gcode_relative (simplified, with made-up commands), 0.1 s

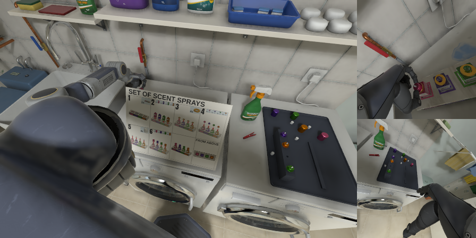R 344 -341 255, 0 0 -100, 100 0 0, 96, tips 15 -12 123, 21 106 124, 4 106 125, -13 107 122, -28 104 102. L 480 640 80, 0 0 -100, -93 -37 0, 6, tips 13 -32 107, 22 -61 108, 7 -45 69, -10 -42 62, -22 -41 56. Base. Head 39 52. Camera 90 48 677, 48 39 -79, 63 -78 0

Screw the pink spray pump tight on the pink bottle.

T2 G91 G1 X0.0 Y0.0 Z0.0 A0.0 B0.0 C0.0 S0.0
T2 M100 (index) 1.7 0.5 0.0
